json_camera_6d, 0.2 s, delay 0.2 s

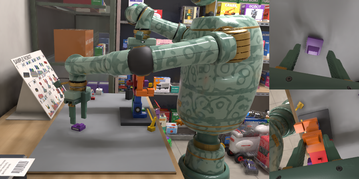R 24 -90 987, -4 97 25, -100 -2 -10, 38. L -223 114 950, -4 97 25, 41 -22 89, 58. Base. Camera 416, 5 -97 -25
{"right": {"position": [0.024, -0.090, 0.987], "rotation": [0.090, 0.254, -0.963, -0.995, -0.017, -0.097], "gripper": 0.038}, "left": {"position": [-0.223, 0.114, 0.950], "rotation": [-0.912, -0.141, 0.385, 0.408, -0.215, 0.887], "gripper": 0.058}, "base": [0.000, 0.000, 0.000]}

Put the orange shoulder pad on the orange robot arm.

{"right": {"position": [0.024, -0.084, 0.988], "rotation": [0.088, 0.254, -0.963, -0.995, -0.017, -0.096], "gripper": 0.028}, "left": {"position": [-0.223, 0.114, 0.950], "rotation": [-0.912, -0.141, 0.385, 0.408, -0.215, 0.887], "gripper": 0.058}, "base": [0.000, 0.000, 0.000]}
